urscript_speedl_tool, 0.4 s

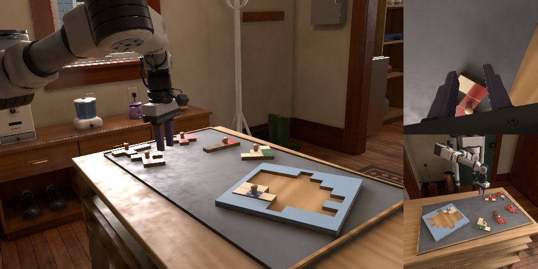R -116 298 937, 1 100 0, -50 0 -86, 32. Base. Camera 382, -1 28 96, 100 5 0

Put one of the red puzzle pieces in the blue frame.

speedl(in_tool([-0.174, -0.050, 0.015, -0.02, 0.00, -0.49]), a=5)
rq_move(180)
set_base([0.000, 0.000, 0.000])
